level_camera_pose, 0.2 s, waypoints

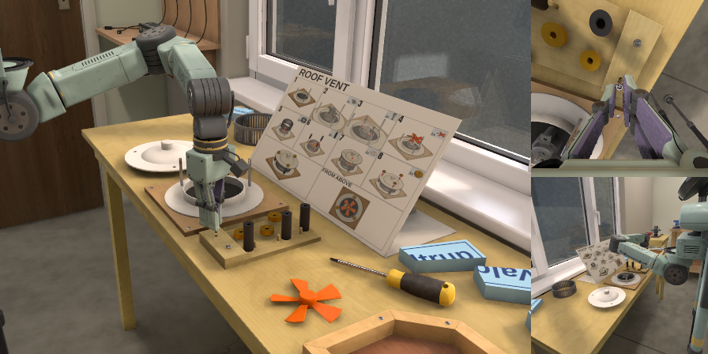R -98 508 950, 0 100 0, -61 0 -79, 9. Base. Camera 568, 0 40 92, 100 -1 0
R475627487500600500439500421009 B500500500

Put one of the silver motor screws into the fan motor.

R475620493500600500463500407000
